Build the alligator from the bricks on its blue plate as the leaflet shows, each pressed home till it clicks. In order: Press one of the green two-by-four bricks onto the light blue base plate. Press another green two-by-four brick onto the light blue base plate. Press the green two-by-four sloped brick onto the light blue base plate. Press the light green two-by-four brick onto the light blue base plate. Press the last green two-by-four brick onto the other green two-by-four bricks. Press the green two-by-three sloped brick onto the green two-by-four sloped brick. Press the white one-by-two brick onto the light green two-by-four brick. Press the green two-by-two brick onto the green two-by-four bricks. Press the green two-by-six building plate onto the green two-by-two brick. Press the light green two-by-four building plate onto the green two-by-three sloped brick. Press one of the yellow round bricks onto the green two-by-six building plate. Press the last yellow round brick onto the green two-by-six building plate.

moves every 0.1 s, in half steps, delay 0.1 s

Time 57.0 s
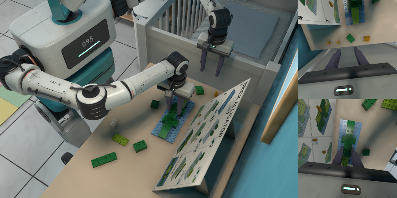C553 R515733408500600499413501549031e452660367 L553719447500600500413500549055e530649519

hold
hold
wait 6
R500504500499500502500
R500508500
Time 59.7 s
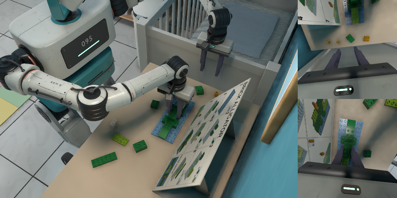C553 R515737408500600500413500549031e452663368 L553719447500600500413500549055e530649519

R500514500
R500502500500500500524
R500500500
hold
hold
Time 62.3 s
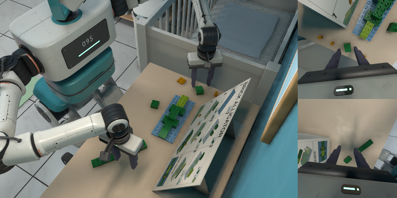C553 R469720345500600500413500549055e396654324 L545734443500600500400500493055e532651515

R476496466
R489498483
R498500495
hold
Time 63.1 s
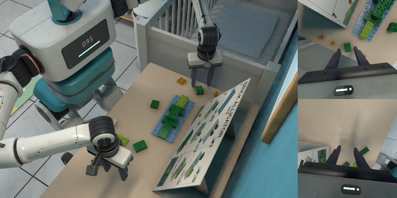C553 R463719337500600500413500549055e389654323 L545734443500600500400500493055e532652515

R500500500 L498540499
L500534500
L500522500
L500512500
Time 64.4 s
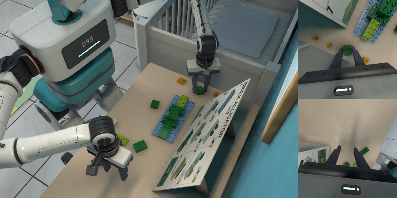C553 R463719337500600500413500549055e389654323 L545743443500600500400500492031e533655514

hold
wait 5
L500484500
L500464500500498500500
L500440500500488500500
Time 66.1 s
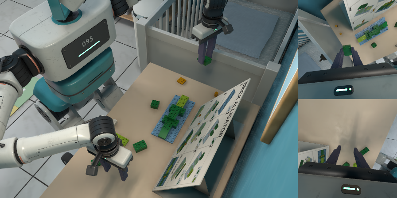C553 R463719337500600500413500549055e389654323 L544689443500600500427500432031e528636515

L483384477500450500500e485442465
L465402456500450500500e485442446
L447426430500450500500e482444432
L434456412500450500500e481450423
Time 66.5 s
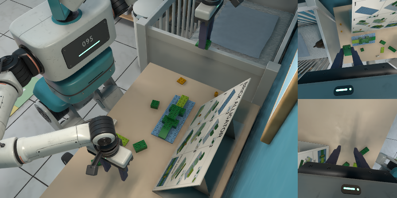C553 R463719337500600500413500549055e389654323 L537667433500600500458500409031e524623503

L428482404500450500500e480458419
L425496401499450502500e477466417
L425506401497450501500e473472416
L428526404498450499500e473480420
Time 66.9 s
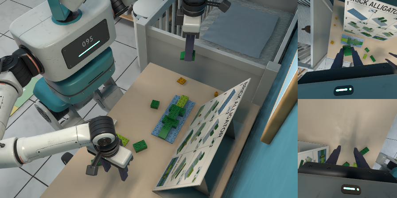C553 R463719337500600500413500549055e389654323 L520665411500600501495501400031e519615484

L434548412498450499500e478492426
L450578433497450501500e489506447
L467604456497450501500e501518467
L484620479497450501500e513524481
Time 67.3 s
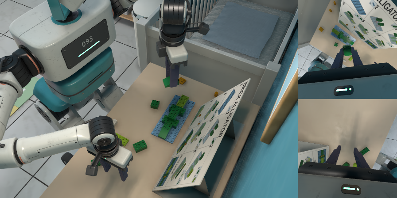C553 R463719337500600500413500549055e389654323 L509678397501600501529501404031e515614472

L496626494497448501500e519528490
L500626500497448501500e517530487
L502624501500450500500e513530481
L500614500500450500500e509528476
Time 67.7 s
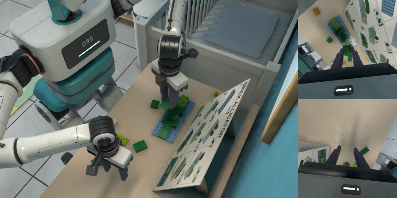C553 R463719337500600500413500549055e389654323 L508710395500600501567500426031e518622466

L500600500500452500500e506526477
L500578500498462499500
L500556500498472499500
L500534500500484500500
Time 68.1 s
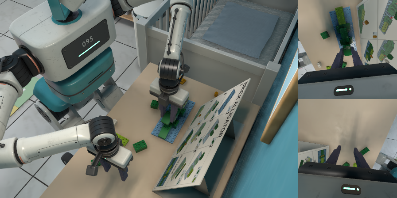C553 R463719337500600500413500549055e389654323 L508728395500600500586500449031e519627462

L500516500
L502506501
hold
hold
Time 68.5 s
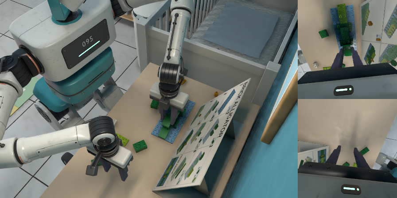C553 R463719337500600500413500549055e389654323 L508730395500600500587500451031e520628461

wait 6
L500504500
L501510503
L501522503
L501528503
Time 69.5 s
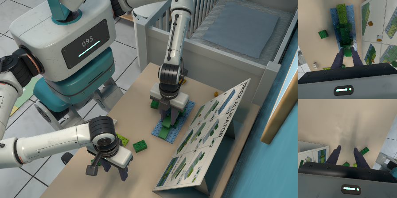C553 R463719337500600500413500549055e389654323 L508733396500600500587500451031e520629460

L501522503
L501510503
L501504503
L499504502
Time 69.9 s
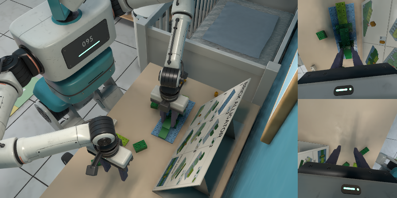C553 R463719337500600500413500549055e389654323 L508736396500600500587500451031e521631460

L500506500
L500506500
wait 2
L500498500
L500494500
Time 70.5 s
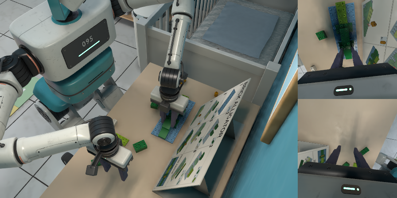C553 R463719337500600500413500549055e389654323 L508736396500600500587500451031e521631460

hold
L498496499
hold
L498500499
L500502500
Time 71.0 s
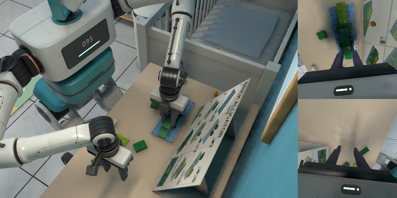C553 R463719337500600500413500549055e389654323 L508736396500600500587500451031e521631460

L500504500
L500506500
L500506500
hold
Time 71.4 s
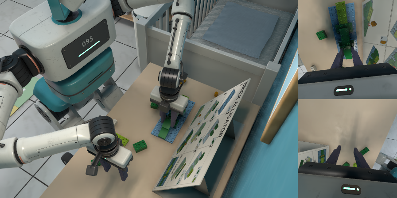C553 R463719337500600500413500549055e389654323 L508736396500600500587500451031e521631460

hold
L500512500
L500518500e498504493
L500526500e497506490
L500528500
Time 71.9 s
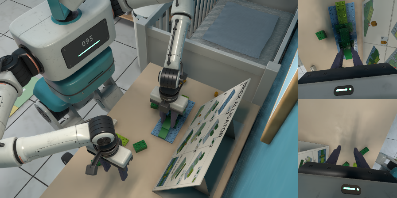C553 R463719337500600500413500549055e389654323 L508737396500600500587500451031e520631459

L500526500
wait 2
L500514500
L500502500500500500524
L500500500
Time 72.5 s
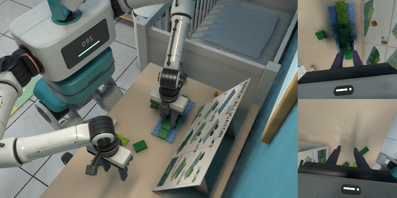C553 R463719337500600500413500549055e389654323 L508737396500600500587500451031e520631459

hold
hold
hold
hold
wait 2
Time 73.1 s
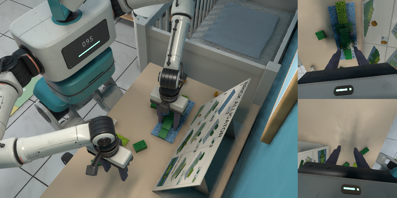C553 R463719337500600500413500549055e389654323 L508737396500600500587500451055e520631459

L500486500
L496470501
L480460501
L459460502500504500500
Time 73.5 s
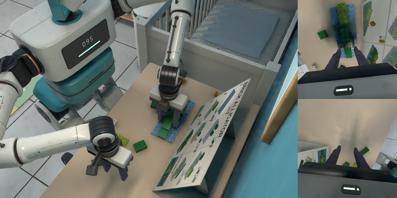C553 R463719337500600500413500549055e389654323 L507733396500600500587500451055e520629460

L428472506500522500500
L402486507500546500500e474478478
L391498508500570500500e474488467
L391502508500588500500e479502465
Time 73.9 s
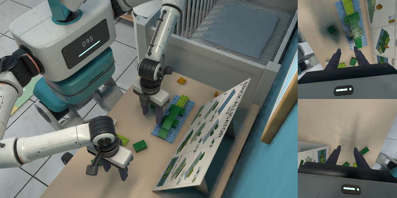C553 R463719337500600500413500549055e389654323 L486728398501600500566499425055e514623457

L391506508502596501500e478508460
L393506508502596501500
L400510507499596502500
L413514507499592502500
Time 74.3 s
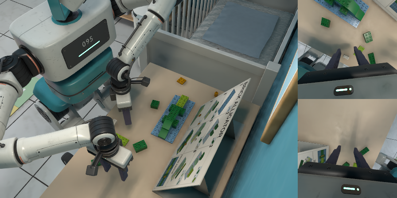C553 R463719337500600500413500549055e389654323 L463729400501600500497500400055e509626447

L436516507499574502500e481520465
L458520504499554502500e484516473
L478518501500528500500
L494512500500508500500
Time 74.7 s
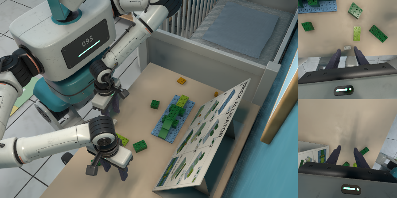C553 R463719337500600500413500549055e389654323 L452733401501600500456500410055e505630441

L501506498
hold
L500500500
hold
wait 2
